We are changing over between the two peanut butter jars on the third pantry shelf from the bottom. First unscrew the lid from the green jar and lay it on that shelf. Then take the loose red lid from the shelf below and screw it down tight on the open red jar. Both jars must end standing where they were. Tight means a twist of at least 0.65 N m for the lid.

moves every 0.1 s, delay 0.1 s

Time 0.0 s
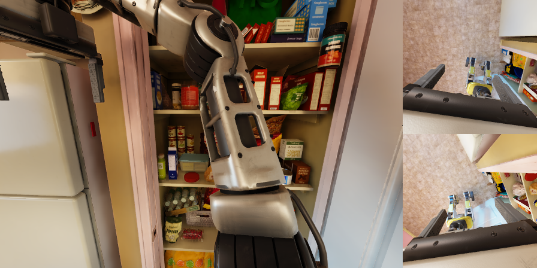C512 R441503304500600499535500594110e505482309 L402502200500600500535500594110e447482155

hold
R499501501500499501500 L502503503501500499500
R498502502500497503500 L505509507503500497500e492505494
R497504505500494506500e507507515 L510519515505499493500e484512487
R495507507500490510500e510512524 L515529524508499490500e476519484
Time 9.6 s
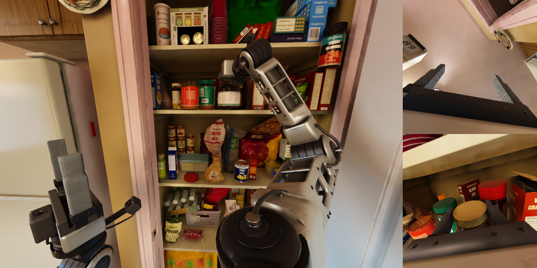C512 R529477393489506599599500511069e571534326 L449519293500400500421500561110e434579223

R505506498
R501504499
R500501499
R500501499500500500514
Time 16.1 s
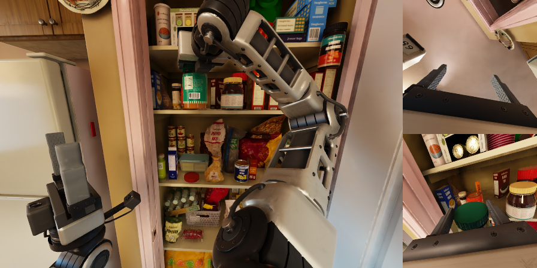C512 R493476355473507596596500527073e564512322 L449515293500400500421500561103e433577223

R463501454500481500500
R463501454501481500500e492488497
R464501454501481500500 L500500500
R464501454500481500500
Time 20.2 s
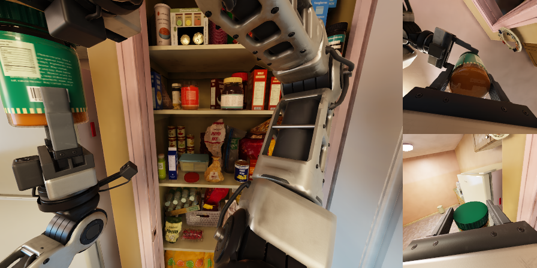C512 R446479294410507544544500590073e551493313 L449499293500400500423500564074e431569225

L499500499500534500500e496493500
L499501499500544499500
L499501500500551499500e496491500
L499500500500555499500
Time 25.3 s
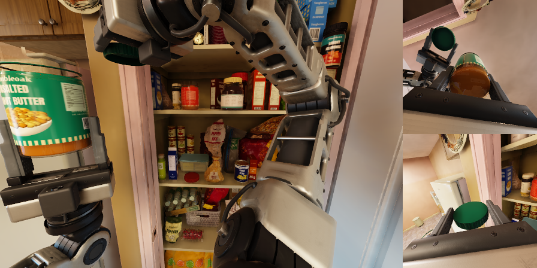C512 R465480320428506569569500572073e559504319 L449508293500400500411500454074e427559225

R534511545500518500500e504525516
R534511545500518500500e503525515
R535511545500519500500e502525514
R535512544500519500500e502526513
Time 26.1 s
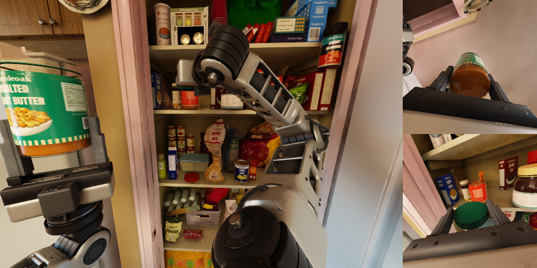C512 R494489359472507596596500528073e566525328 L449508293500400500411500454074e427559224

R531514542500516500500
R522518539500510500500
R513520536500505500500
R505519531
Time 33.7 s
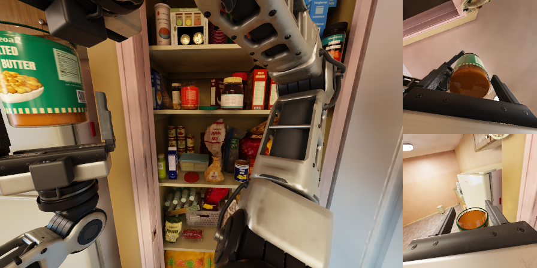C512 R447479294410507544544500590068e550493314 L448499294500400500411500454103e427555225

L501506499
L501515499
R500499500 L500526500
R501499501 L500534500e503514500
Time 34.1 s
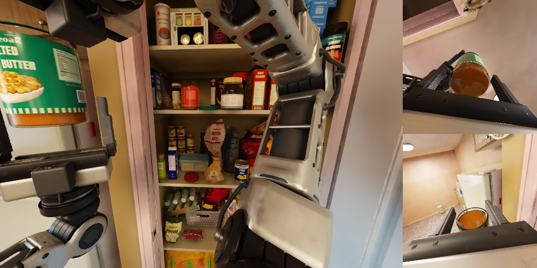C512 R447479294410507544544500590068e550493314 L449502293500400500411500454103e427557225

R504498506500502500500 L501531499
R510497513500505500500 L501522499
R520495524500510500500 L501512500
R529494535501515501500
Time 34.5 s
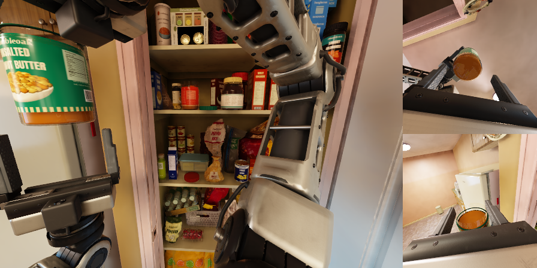C512 R449479297412508547547500588068e551494315 L449514293500400500411500454103e428562224

R534493542501518501500 L501500500
R535493544500518500500
R536493544499519500500e510514507
R537493544500519501500
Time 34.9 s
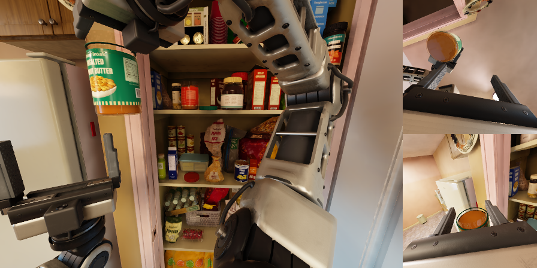C512 R462476314426507566567499575068e557500317 L449515293500400500411500454103e428563225

R537493544500519501500
R537492544500519501500
R537492543500519500500
R538493543500519500500
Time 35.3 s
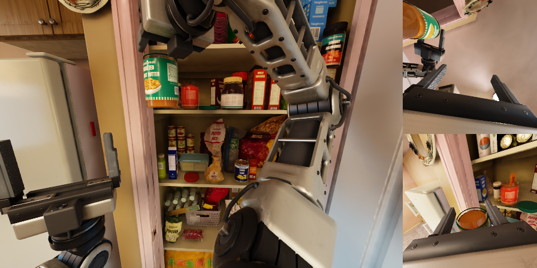C512 R478474333447507584584500553068e561505319 L449515293500400500411500454103e428563224

R538493543500519501500
R538493542501519501500e503510506
R537493542501519500500
R536494541500518500500
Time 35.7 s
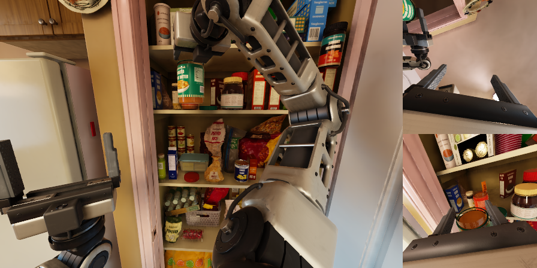C512 R494471352472507596596500528068e563510321 L449515293500400500411500454103e428563224

R529495541500515500500
R521496540500511500500
R511497541501507500500e495508510
R505499541501504500500e493508512
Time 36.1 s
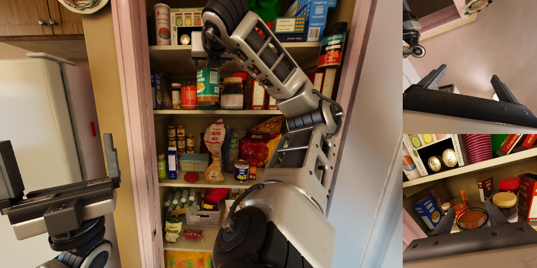C512 R506470370494508600600500506068e563513323 L449515293500400500411500454103e428563224

R502500541500503500500e492506511
R502499540500503500500
R501499539501502500500
R500499537501502500500
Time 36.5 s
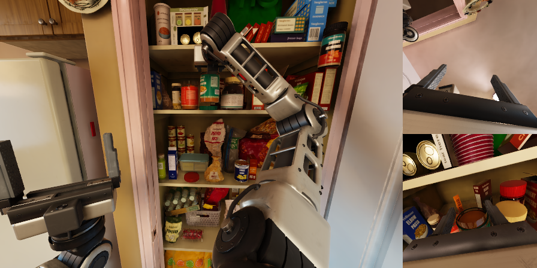C512 R509470388499508600600500501068e560516328 L449515293500400500411500454103e428563224

R499499534
R497498530
R495498525501498500500
R493498520501497500500
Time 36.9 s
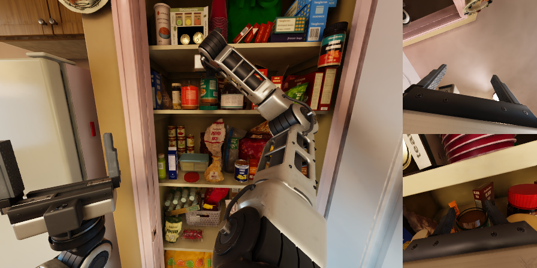C512 R508470404502508600600500498068e557516330 L449515293500400500411500454103e428563224

R494500512501497500500
R496503506
R499507502e500512506
R500511500
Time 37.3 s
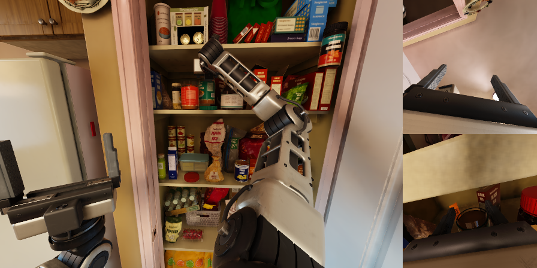C512 R506472410498507600600500502068e555517332 L449515293500400500411500454103e428563224

R500511499
R500509499
R499505499
R499503499500500500512
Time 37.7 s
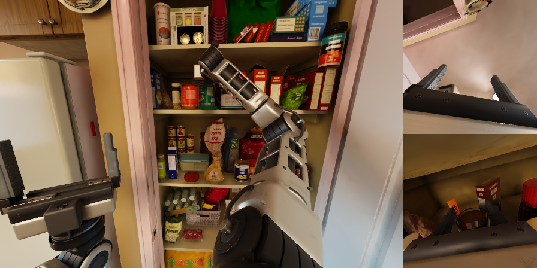C512 R506476410498507600600500502068e555522334 L449515293500400500411500454103e428563224

R500501499
hold
hold
hold
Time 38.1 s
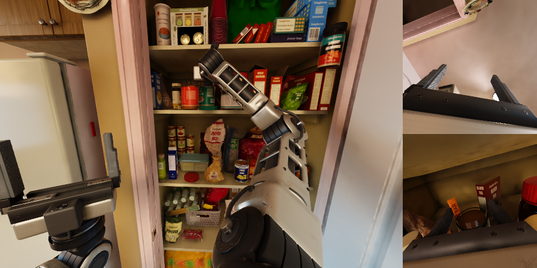C512 R506477410498507600600500502080e556523335 L449515293500400500411500454103e428563225

hold
R500498497
R500495492
R501493481
R501492470
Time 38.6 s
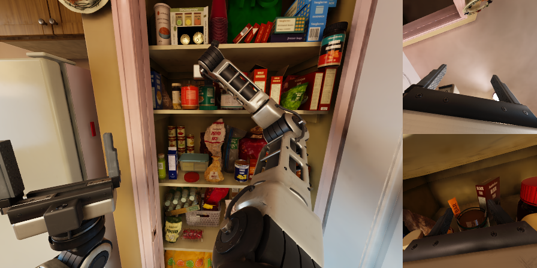C512 R506476408498507600600500502080e556522334 L449515293500400500411500454103e428563225

R499494461500498500500
R497497458500497500497e508499494
R491500465500492500500e505505499
R484501476500487500500e503509502
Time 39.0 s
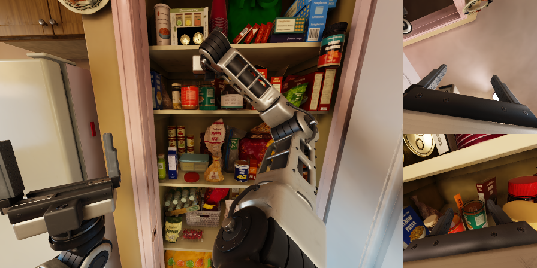C512 R505474391494507600600500506077e559521331 L449515293500400500411500454103e428563225

R480503485500485500500e498511506
R477504489499484500500
R478507494500487500500
R481509499500491500500
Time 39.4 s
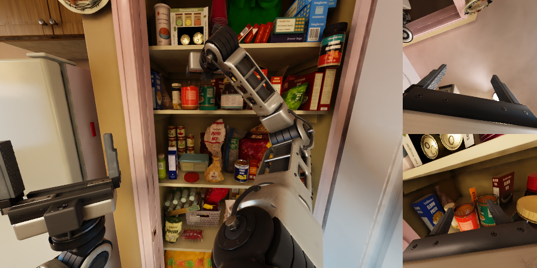C512 R497475385472507596596500528077e559525333 L449515293500400500411500454103e428563225

R487509502
R494505502
R498502501
hold
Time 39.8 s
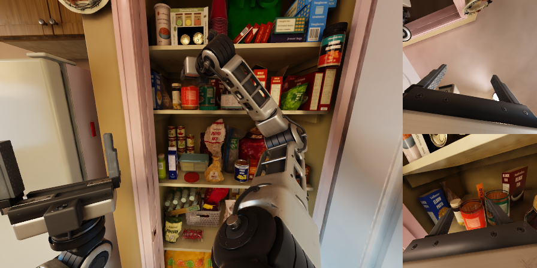C512 R492478385467507594594500533077e558529335 L449515293500400500411500454103e428563225

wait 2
R499501504
R497502510
R494502518
R492502523
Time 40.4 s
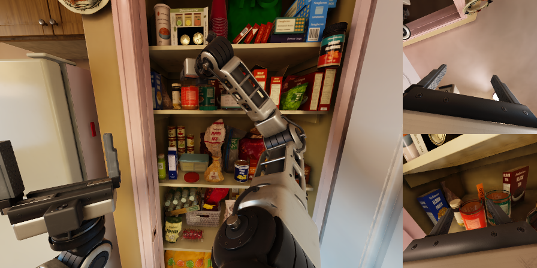C512 R491479387467507594594500533077e557529336 L449515293500400500411500454103e428563225

R492502522
R493502519
R495501514
R497500509
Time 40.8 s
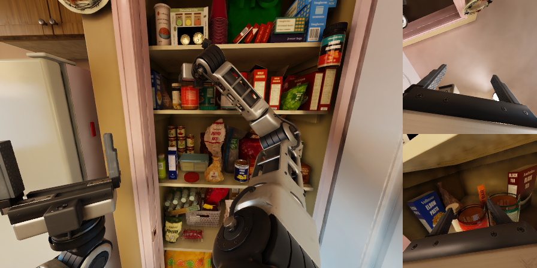C512 R488480396467507594595500533077e555528337 L449515293500400500411500454103e428563225

R498499504
hold
R500500500
R501500500500500500460
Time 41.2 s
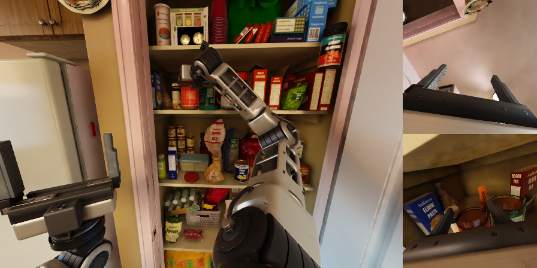C512 R487480399467507594595500533077e554528337 L449515293500400500411500454103e428563225

R500500500500500500460
R500500500500500500460
R500500500500500500490
R500500500500500500490
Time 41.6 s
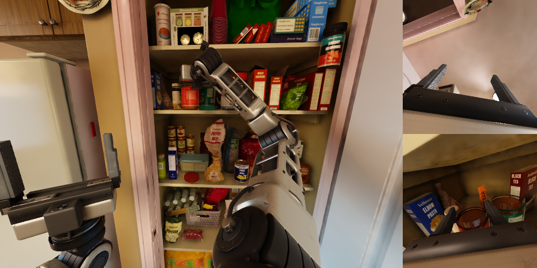C512 R487480399467507594595500533066e554528337 L449515293500400500411500454103e428563225

R500500500500500500490
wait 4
R500498500 L500498500
R501495499 L500495500
R502489496 L500494500
R502484489501499500500 L500495499
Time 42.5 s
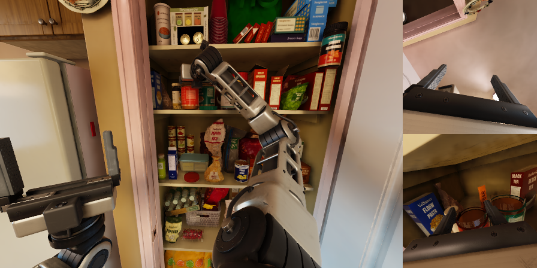C512 R487479399467508594594500533066e554527337 L449514293500400500411500454103e428562224

R502484478501498500500 L500496498
R501488468501497500500e505497496
R501492460501495501500e506502497
R500496455501494501500 L500501500
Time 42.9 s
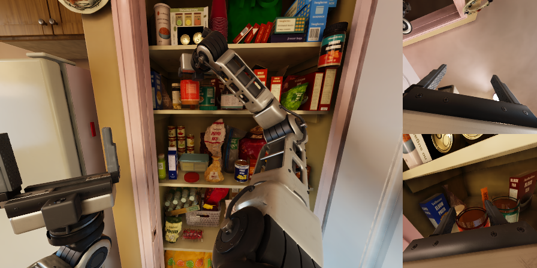C512 R488474388464508593593500536066e556523334 L449513293500400500411500454103e428562224

R496498452501493501500
R490499451501492500500
R483501452501490500500
R477502452501489500500
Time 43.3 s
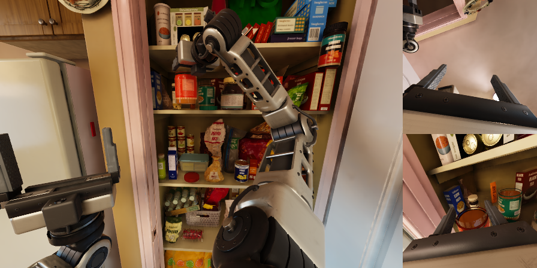C512 R485474368454508588589500546066e559522331 L449513293500400500411500454103e428562224

R474502451501488500500
R473501450501487500500
R473501450501487501500e497485493
R473502450501487501500
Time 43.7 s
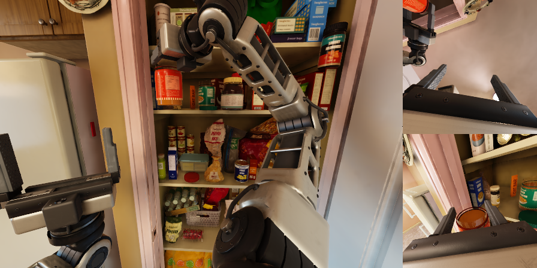C512 R474475347439508579579500561066e560516327 L449513293500400500411500454103e428562225

R473502450501487500500
R473501450501487500500
R474502450500487501500
R474502450500487501500
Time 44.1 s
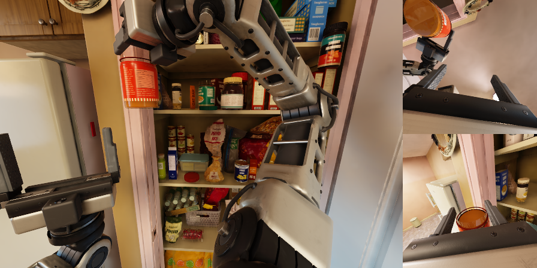C512 R463477325425507566566500575066e559507323 L449513293500400500411500454103e428562225

R474501450501487500500
R474501450501488500500
R476501454500489501500
R480501460500490501500e485484494
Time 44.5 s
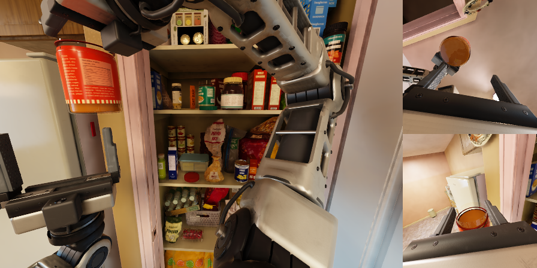C512 R452479304415508552552500585066e556498315 L449513293500400500411500454103e428562225

R487499474501493501500e485491502
R493498487500496501500e490497504
R498498495500498501500e495500503
hold
